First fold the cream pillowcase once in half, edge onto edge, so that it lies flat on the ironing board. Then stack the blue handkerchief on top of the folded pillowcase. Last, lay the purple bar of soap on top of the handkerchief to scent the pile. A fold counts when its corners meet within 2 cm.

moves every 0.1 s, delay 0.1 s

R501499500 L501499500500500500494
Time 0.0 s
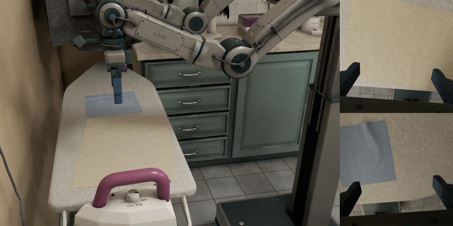C526 R439604611500600500482500598110e522582627 L461604493500600500482500598110e544582509

L505502497499502501500
L512508492498506503482
L522519483496512505500
R502498500 L533529474493518508486
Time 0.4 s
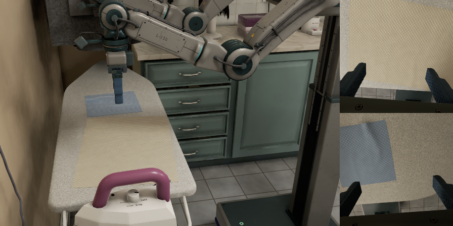C526 R439604611500600500482500598110e522582627 L463605492499600499485501599092e545584508

L543538466491523508500
L550545460489527508485
L555549457491529501500
L556551455493530493487
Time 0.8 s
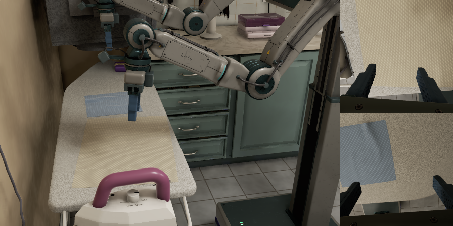C526 R439604611500600500482500598110e522582627 L475617482489599491508509599063e560597504

L556551455497530484500
L553549457500529479495
L547543463502525478500
L538534470502520481500
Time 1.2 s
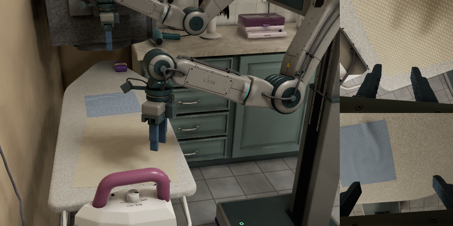C526 R439604611500600500482500598110e522582627 L491633468501599490540509591045e575604494

L527522480502513486500
L516511489
hold
L503500500500501499500
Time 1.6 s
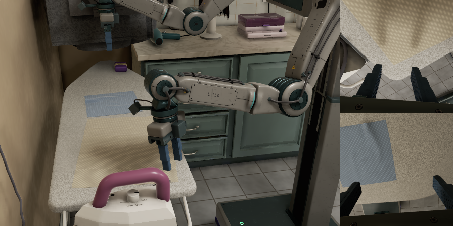C526 R439604611500600500482500598110e522582627 L500641461514599491554500584045e578603489

hold
L501499501
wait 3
L502497501
hold
hold
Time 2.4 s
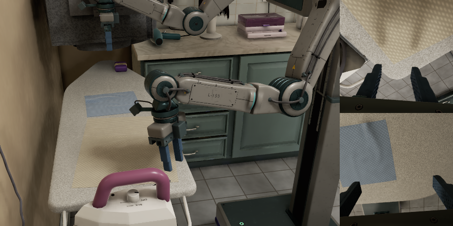C526 R439604611500600500482500598110e522582627 L500641461515598491554500584045e578603489

hold
L501498501500500500497
L500499501
L500501501
L500504501500500500497
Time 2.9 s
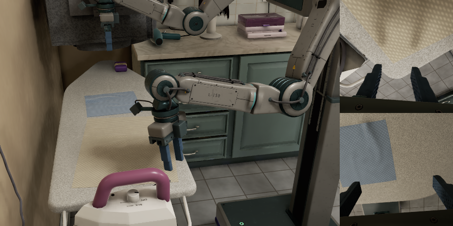C526 R439604611500600500482500598110e522582627 L500641461515598491554500584041e578604489

L500505501500500500494
L500506501
L500506501
L499506501
